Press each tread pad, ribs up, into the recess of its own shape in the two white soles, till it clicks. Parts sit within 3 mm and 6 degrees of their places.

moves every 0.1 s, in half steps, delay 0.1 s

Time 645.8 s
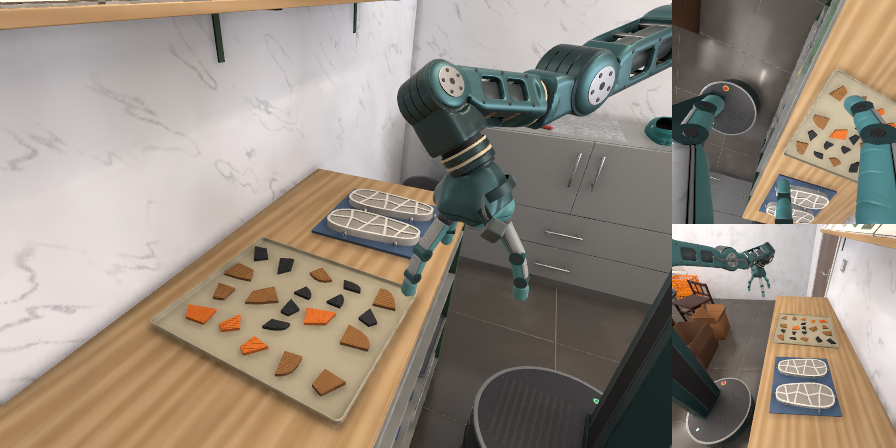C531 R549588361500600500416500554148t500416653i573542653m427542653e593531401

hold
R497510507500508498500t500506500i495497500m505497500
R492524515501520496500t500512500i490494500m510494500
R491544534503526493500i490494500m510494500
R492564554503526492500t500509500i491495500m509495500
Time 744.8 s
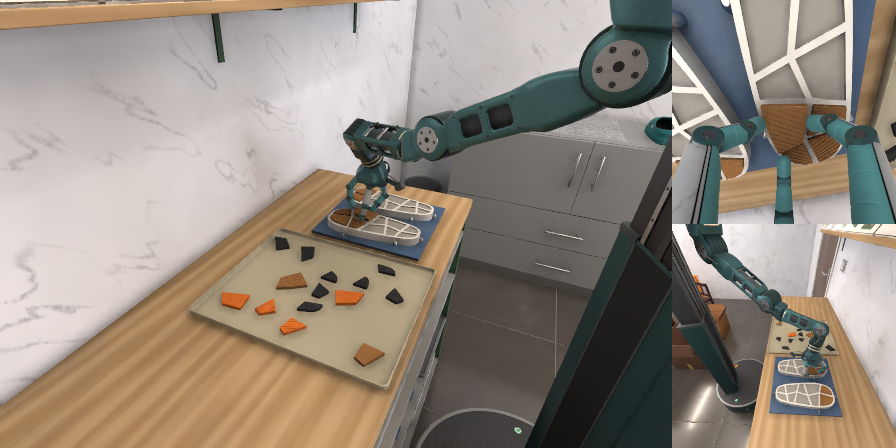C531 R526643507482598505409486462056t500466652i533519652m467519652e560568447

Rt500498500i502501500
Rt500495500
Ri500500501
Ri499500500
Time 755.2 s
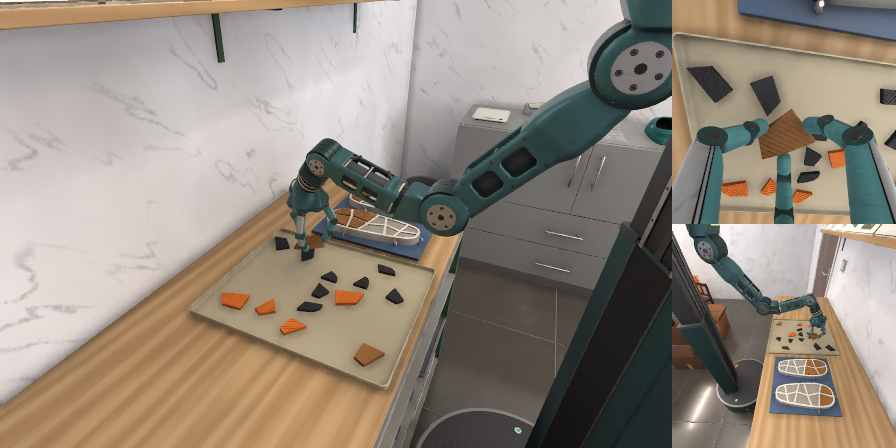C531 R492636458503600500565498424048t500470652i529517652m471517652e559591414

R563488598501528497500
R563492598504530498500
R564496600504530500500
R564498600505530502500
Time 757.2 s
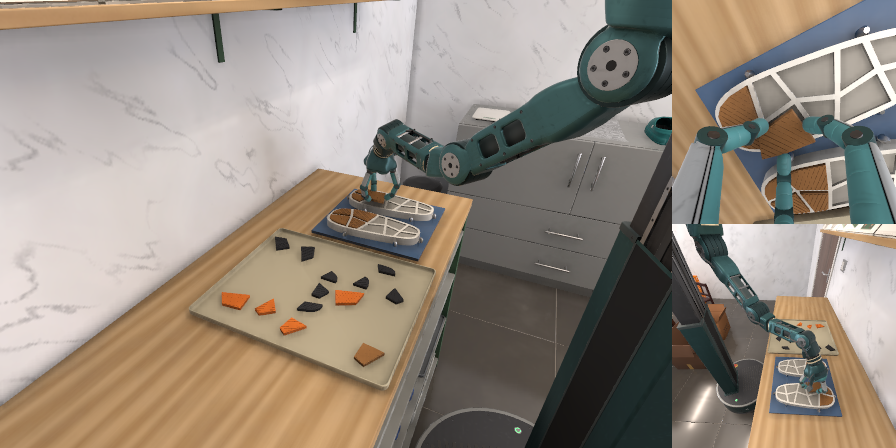C531 R538641527497599512518513402048t500470652i529517652m471517652e575581445

R502516499t500503499i497499499m504497499
R502514499i498499499m503498499
R501508497t500502499i498500500m503498499
R502502495i498500500m502498499
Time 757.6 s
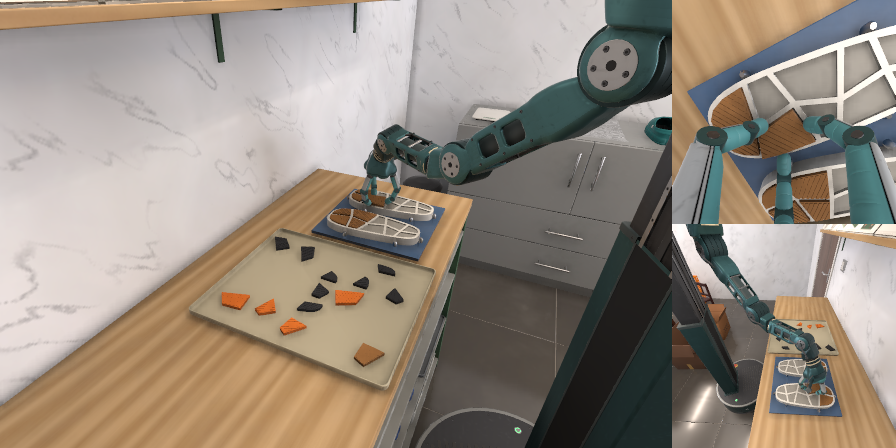C531 R538644527497599512518513402049t500470653i530517652m471517652e575581445

Ri499500500
Rt500501500i499500500m501499500
Rm501500500
Rt500499500i501500500m499500500
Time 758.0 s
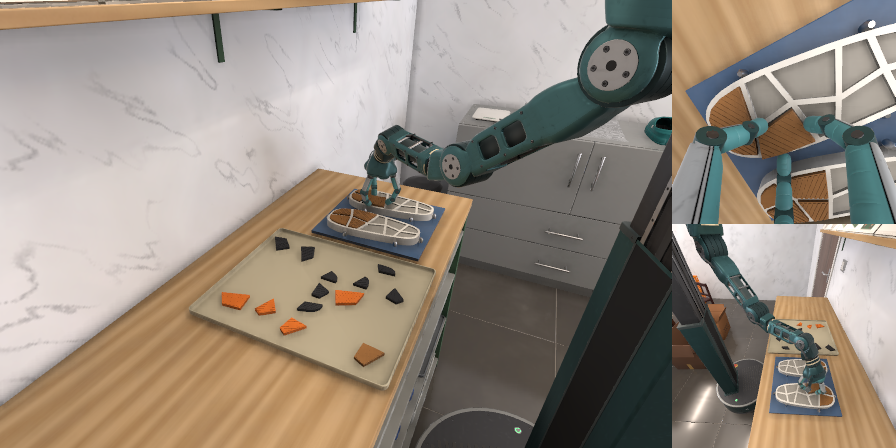C531 R538644526497599512518513402050t500469653i530518652m470517652e575581444

Rt500499500i501501500
Rt500498500i502501500m498501500
Rt500498500i503502500m498501500
Rt500496500i501501500m499501500
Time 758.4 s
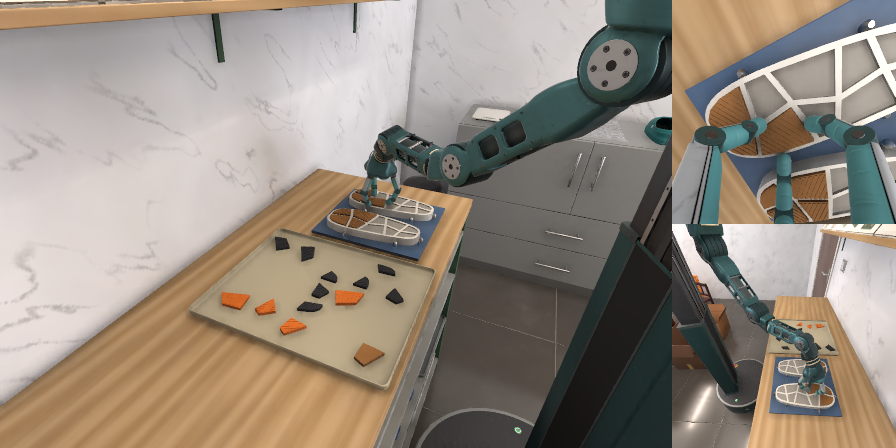C531 R538644526497599512518513402053t500467653i532518652m469518652e575581444

hold
Ri498499500
hold
Ri499499500
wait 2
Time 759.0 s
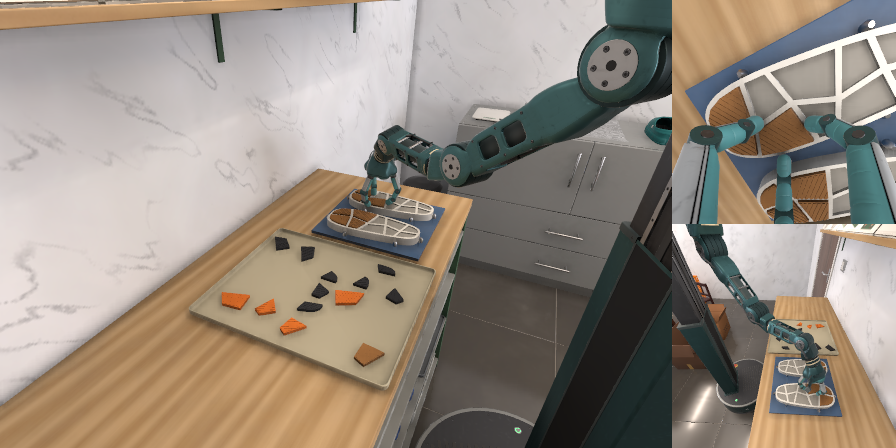C531 R538644526497599512518513402056t500464653i531518652m468518652e575581444

R500488500
R495478503499500503500
R468480511498500514500
R445490520496500524500
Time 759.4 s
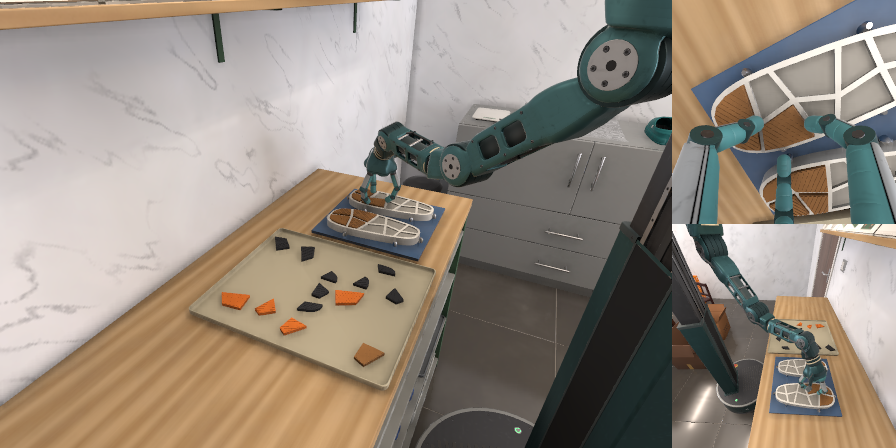C531 R537641526494599512518513402056t500464653i531518652m468518652e575581444

R459500515496498520500
R485510505
R502522499
R505528497
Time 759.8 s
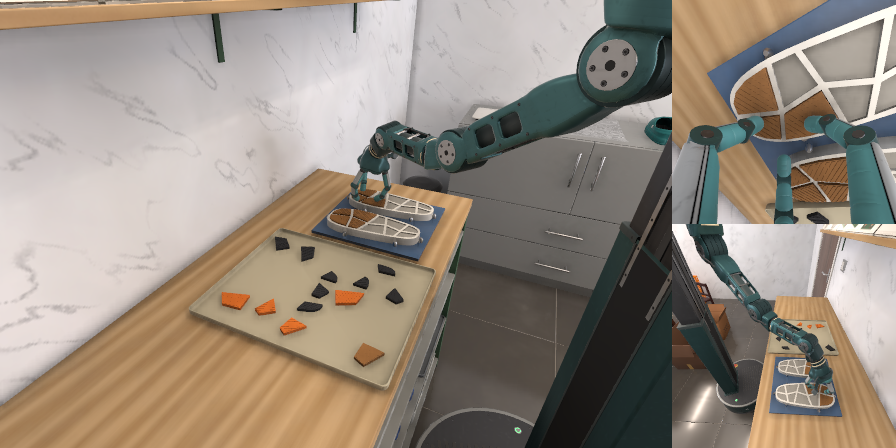C531 R530642529484598510517512402056t500464653i531518652m468518652e573576449

R505534496
R501538497i504502503
R499536498i506504505
Ri509505507
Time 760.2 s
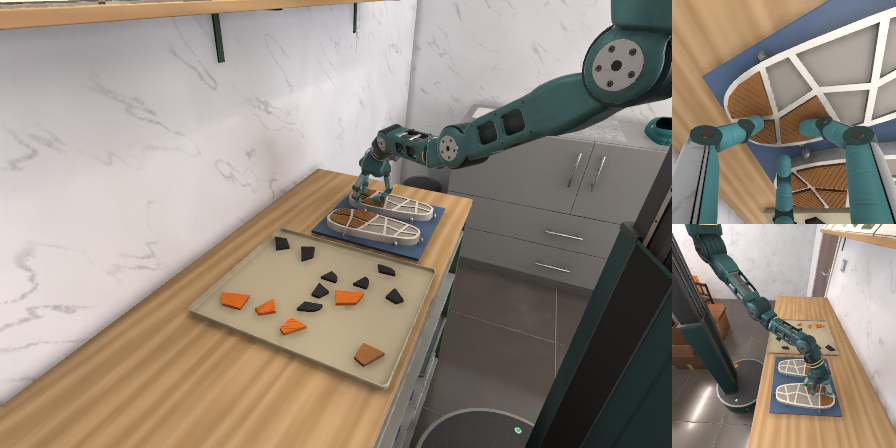C531 R531644529484598510517513402052t500464653i525515647m468518652e573574450

Ri510506508
Ri512507508
R497528499i514508508
R498504501i515509508
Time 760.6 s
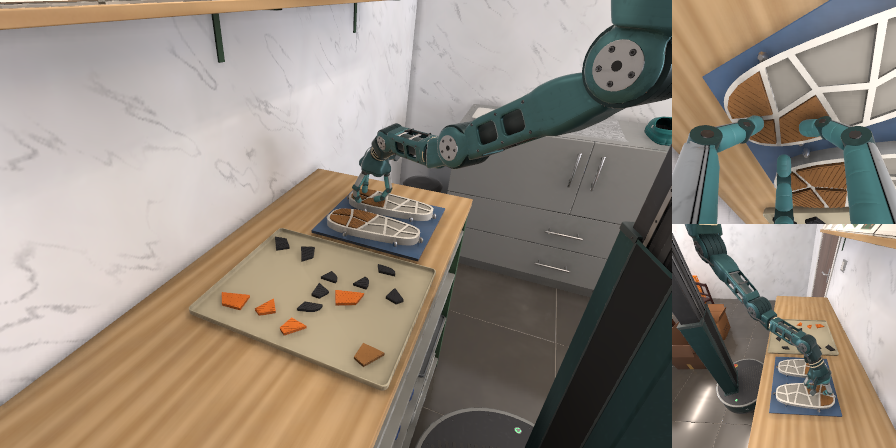C531 R531643529484598510517513402051t500464653i525515649m468518652e572574450

R501478497498500501500t500504500i507504506m502499500
R496470482496496495500t500506500i500500501m504497500
R484468463493490490500i493496498
R471468436490486483500i493496497m504497500
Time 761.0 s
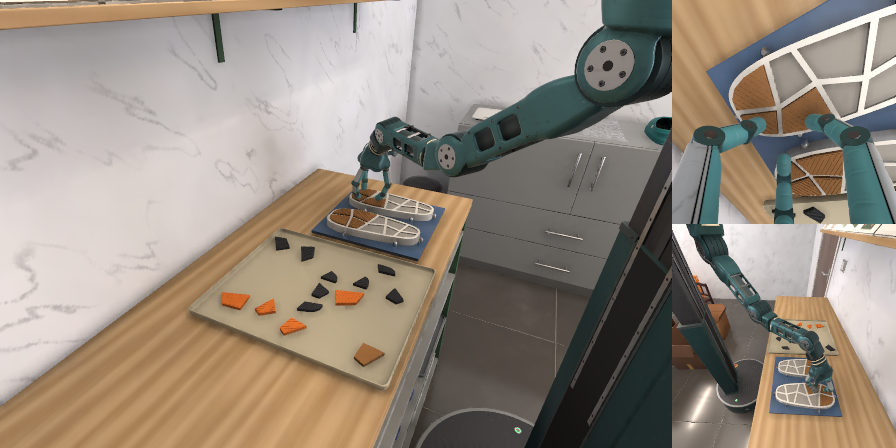C531 R530639527487599507519510402051t500468653i531518655m470517652e573577447

R459468415487482477500t500504499i492495497m504498499
R451474402486478476500t500501500i499499499m502499500
R447480395489476477500
R452486390490476478500
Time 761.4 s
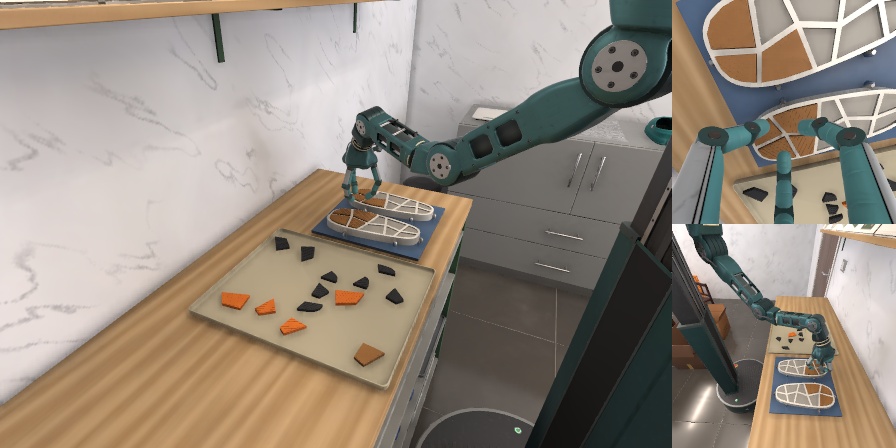C531 R521633508502600498534497406041t500471652i524514652m474515652e567579441

R452488386491476482500t500499500
R453492383493476486500
R453496383495474489500
R453498385497474493500
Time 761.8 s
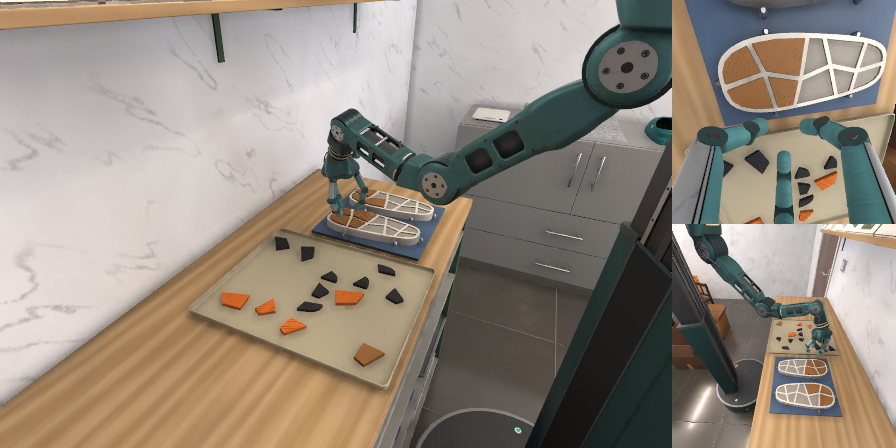C531 R511630483515599495549488414043t500470653i526515652m474515652e560584430

R454500387498474496500
R456502386499474498500
R458502385500474500500
R458504385500472504500
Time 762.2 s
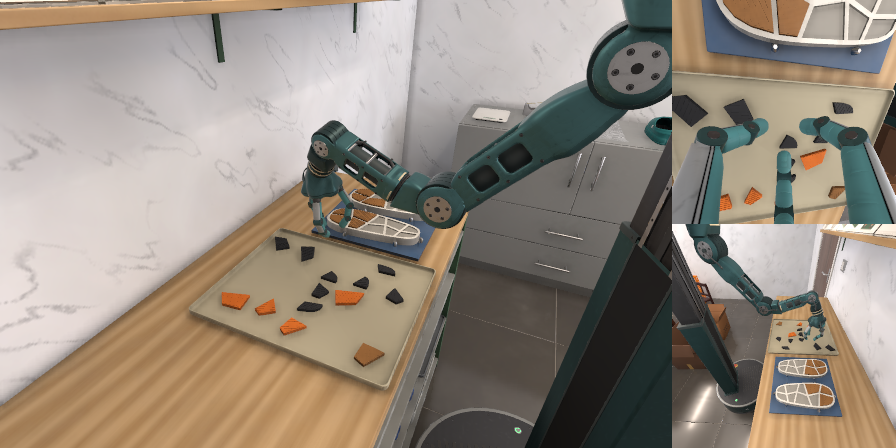C531 R502630458519598498565486425043t500470653i526515652m474515652e558589417

R458506385499472507500
R461510386500472509500
R462514385501472511500
R463520387499474512500
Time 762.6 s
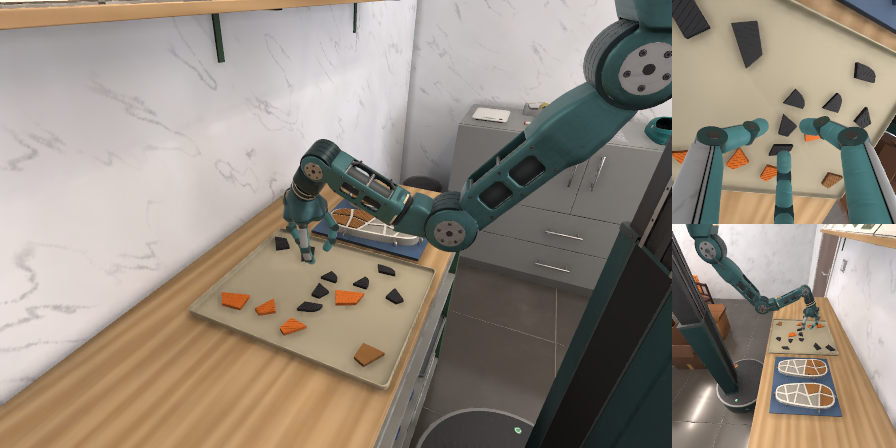C531 R492632433513599503580491441043t500470653i526515652m474515652e559594404

R466526388497474512500
R470536397496478511500
R475542410496482511500
R482538431495488509500
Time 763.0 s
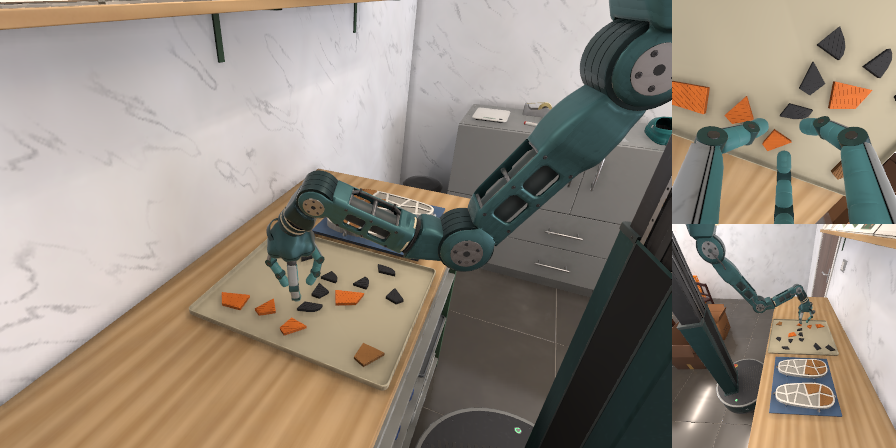C531 R485639409504600503590497456043t500470653i526515652m474515652e562597394

R488530452495492507500
R494518474
R498508487
hold
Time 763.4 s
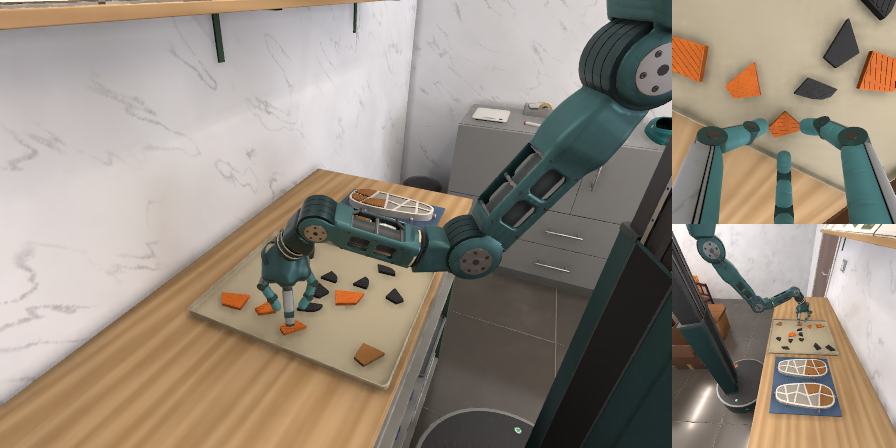C531 R483644400500600501592500461043t500470653i526515652m474515652e564598391

hold
hold
R504516498498500501500
R505532496
R505536496498500501500
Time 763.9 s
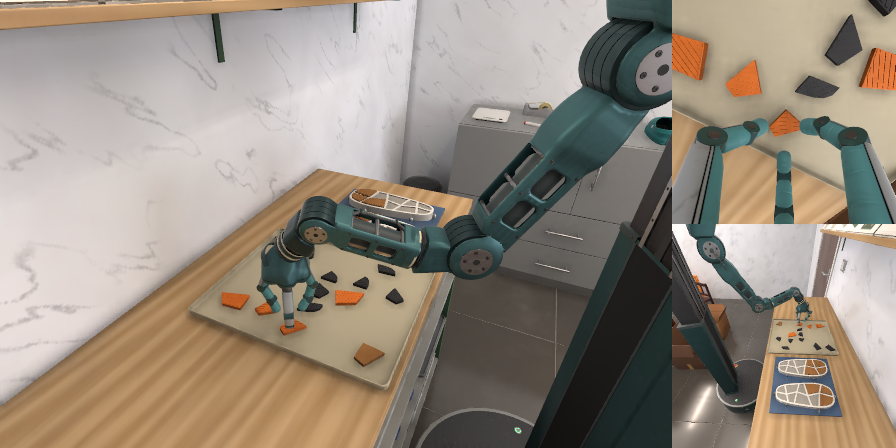C531 R483645400500600500592500461043t500470653i526515652m474515652e564598390

R501530497
R500524500
R500518500
hold
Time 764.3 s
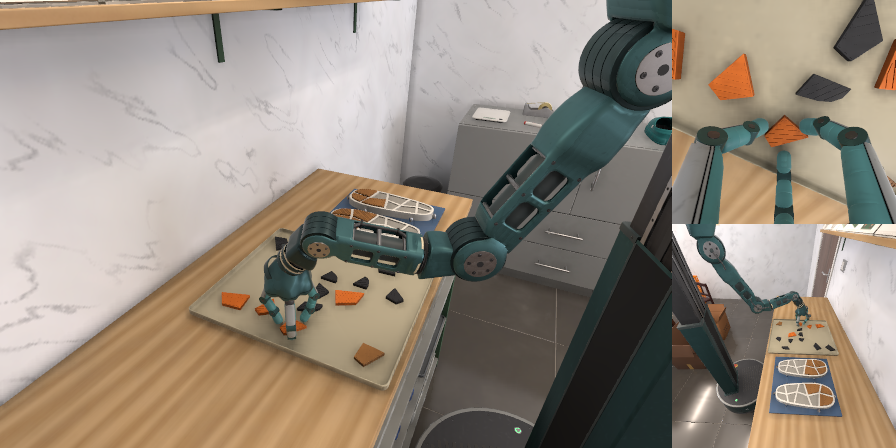C531 R483652399500600499592500461043t500470653i526515652m474515652e566599390

hold
Rt500505500i497498500m504498500
hold
Rt500505500
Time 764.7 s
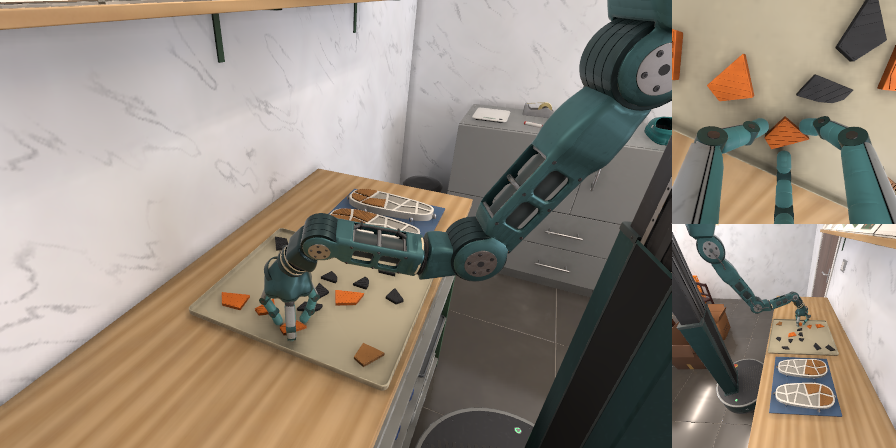C531 R483652399499600499592500461042t500471653i526515652m474515652e565599390

Rt500505500i497498500m504498500
Rt500505500i497498500m504498500
Rt500505500m504498500
Rt500501500i497498500m501499500
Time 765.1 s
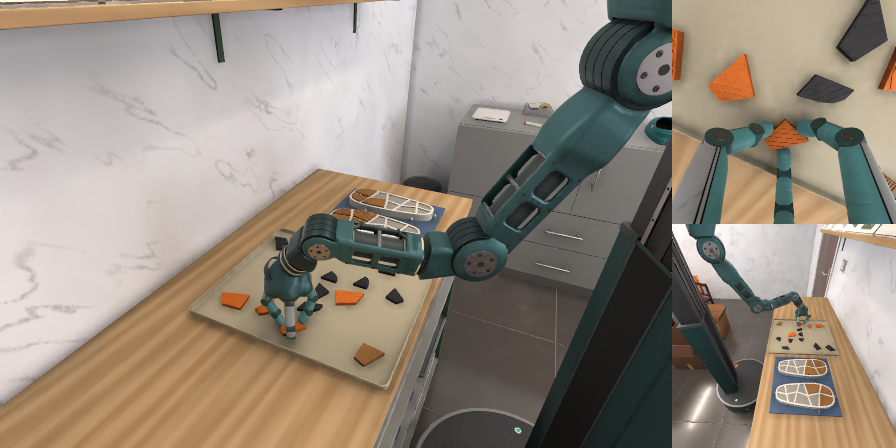C531 R483652399499600500592501461032t500477653i522513652m479512652e566599390

Rt500503499i497498499m504498499
Rt500506497i493496497m508496496
Rt500508496i491495496m510494495
hold
Rt500507497m509495496
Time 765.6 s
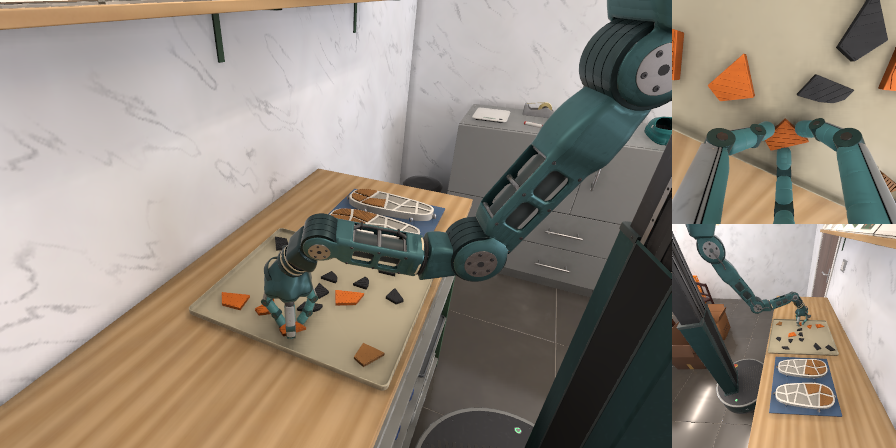C531 R483653399499600500592501461029t500478652i521512652m480511652e566599390

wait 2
R500488500
R502470504
R506462517497508499500t500506498i494496498m507496497
R514462533495518498500t500504499i495497499m506497498
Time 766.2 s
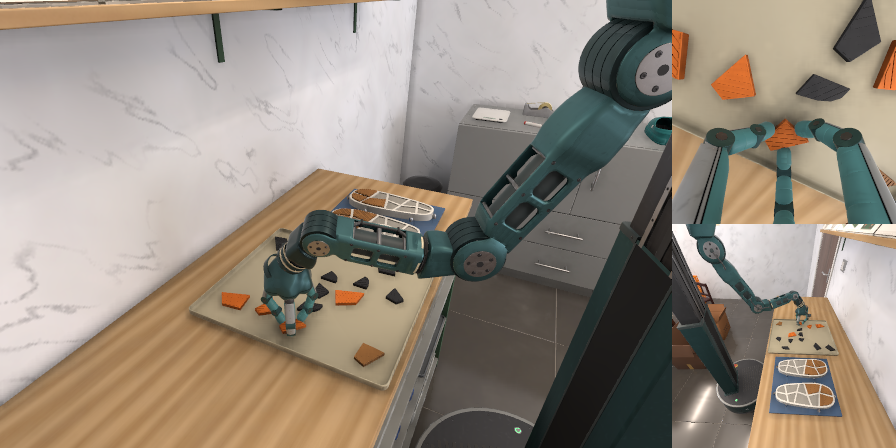C531 R483650399499600499592500461029t500478652i521512651m480511652e565599390

R524454555492528497500
R530446572490538498500t500505498i495497498
R538450584489550496500
R543458590490556494500t500506498i493496497m507495497
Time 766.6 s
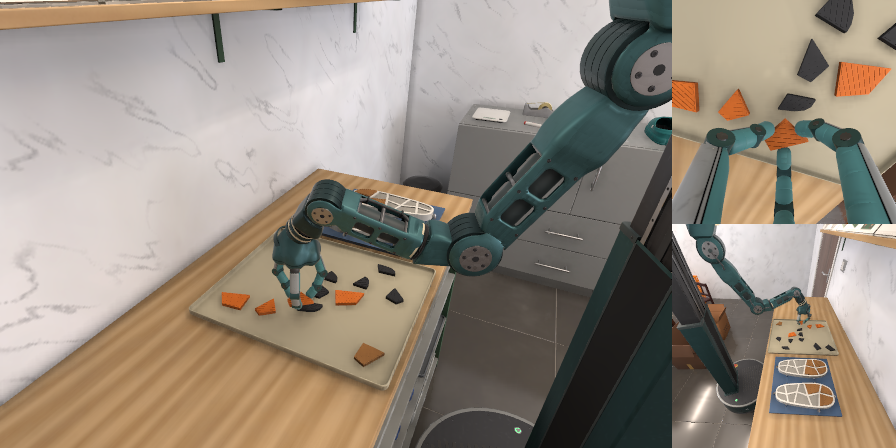C531 R488640410500600494582497443030t500478652i521512652m480512652e566599395

R547470593491562491500t500507497i493496496m509495496
R547480593493568490500i492495496
R548488590496570491500
R549492588497570490500
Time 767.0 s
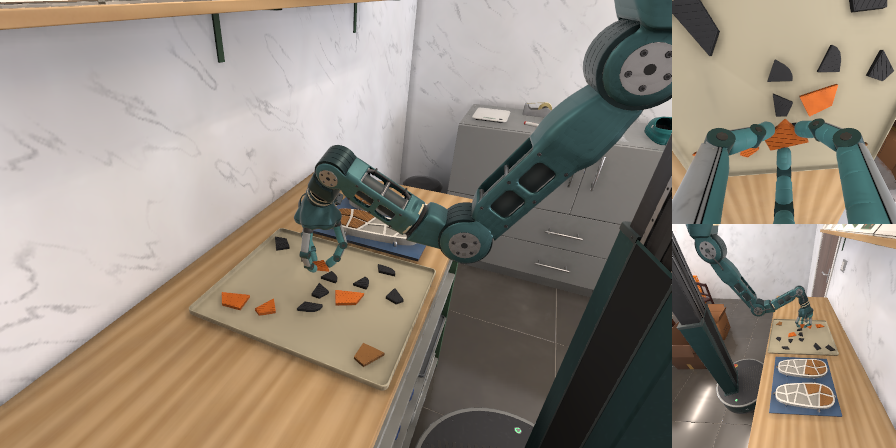C531 R498633429500599486548488413029t500479652i520512651m480512652e565598403

R549494588498572492500
R548496586500572496500
R548500586503572496500
R550500585503572496500
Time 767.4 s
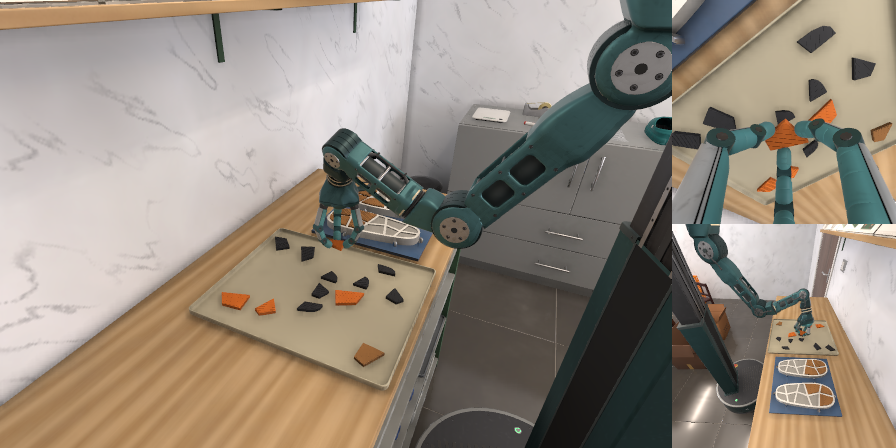C531 R508632448496599485496485401029t500479652i520512651m480512652e564595411

R551502582504570498500
R549504583506570499500
R551506582509570500500
R551508582510570502500
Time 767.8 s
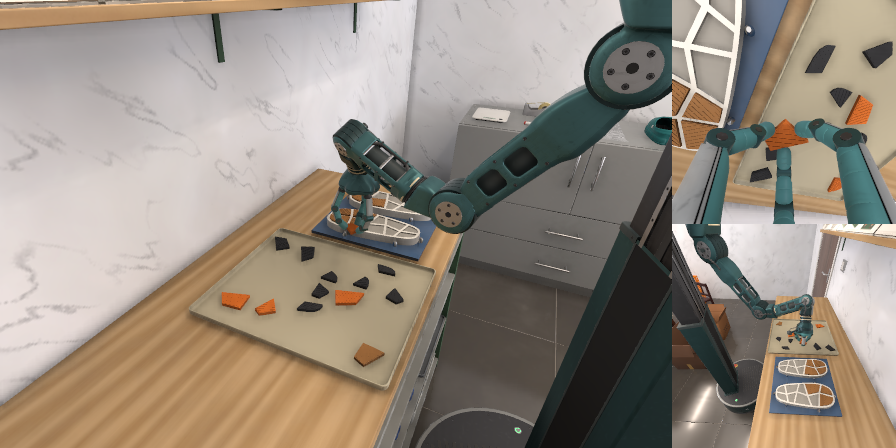C531 R519632467490599491446487417029t500479652i520512651m480512652e565593419

R552512580512570503500
R551516578513568505500
R548524572514562506500
R544528563512556507500
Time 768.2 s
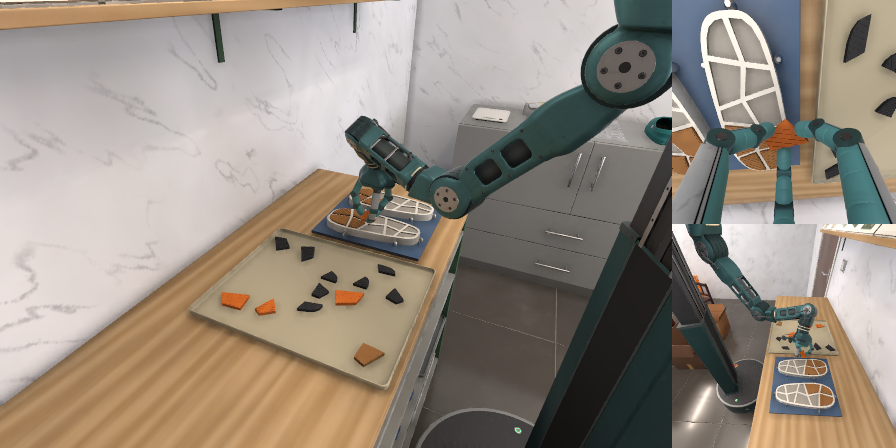C531 R530635485487599505411491455029t500479652i520512651m480512652e567590428

R534526548509544505500
R525522533508530503500t500505498i494497498m507495497
R513514518505516502500t500504498i496498498m506496497
R505508506503506501500m506496497
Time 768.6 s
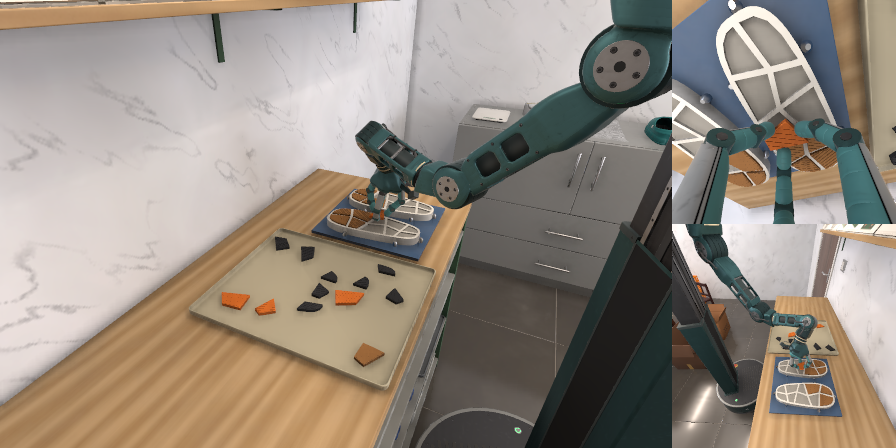C531 R538640496487598517402489486029t500479652i520512651m480512652e570588433

R501502502i495498498m506496497
Rm506496498
hold
hold
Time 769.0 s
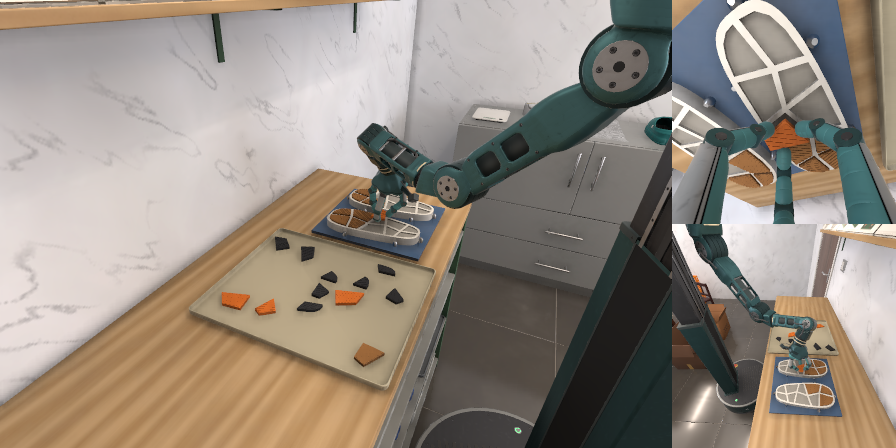C531 R539641497487597519401489489029t500478652i521512651m480512652e570588433

R498506501502500499500t500503499i497498499m504497498
R499510503t500502500i498499500m503497499
R499512503
R500510500m503497499
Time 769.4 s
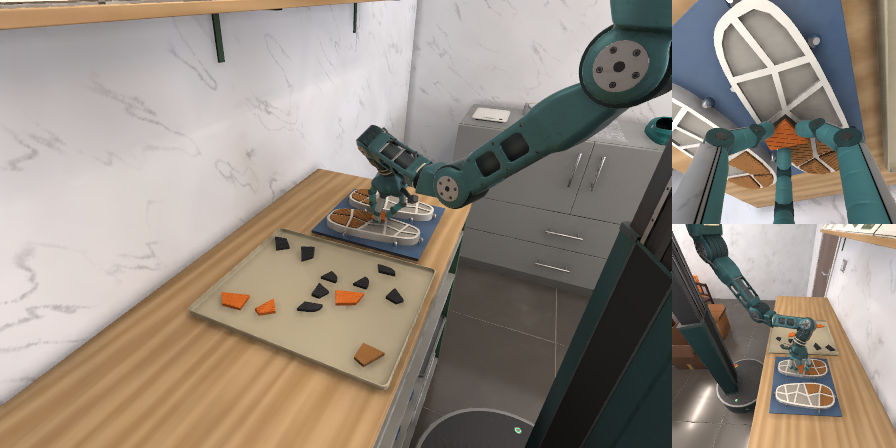C531 R539643498487597519401489489030t500478652i521512652m480512652e570588433

R501506497t500502499i499499499m502498498
R503502496m502498499
Rt500501500i499500500m502498499
Rt500501500m501499500
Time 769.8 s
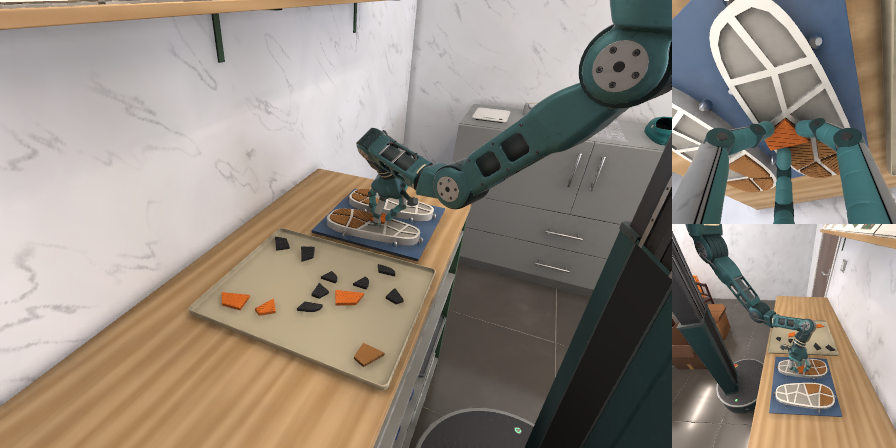C531 R539644498487597520401489489031t500478652i521512652m479512652e570588433

Rm501499500
Rt500500499i500500499m499500500
Rt500499500i501501500
Rt500498500i502501500m498501500
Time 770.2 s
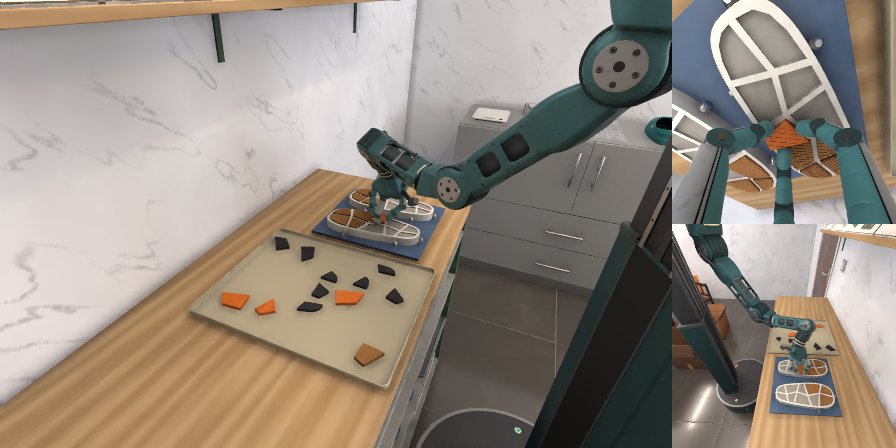C531 R539644497487597520401489489032t500477653i522513652m479512653e570588433

Rt500497500i503502500m498501499
Rt500495500m498501500
Ri501501500m498501500
hold
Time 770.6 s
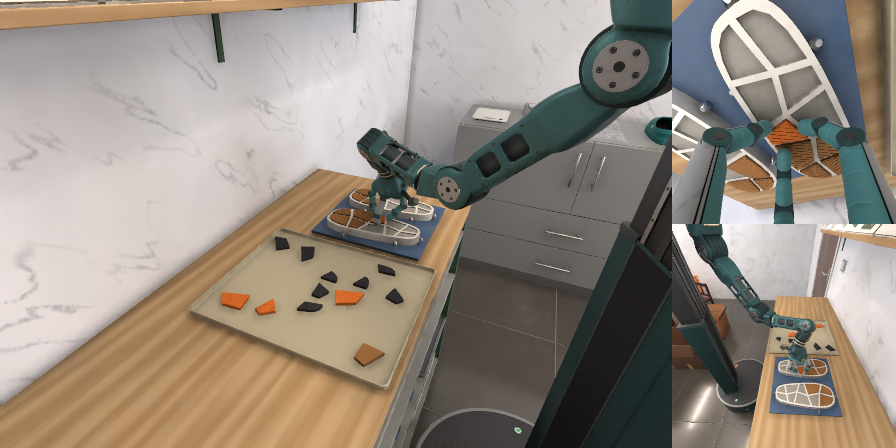C531 R539644497487597520401489489037t500474652i524514652m477513652e570588433

hold
hold
R500488500
R498478501
R486482502490500507500
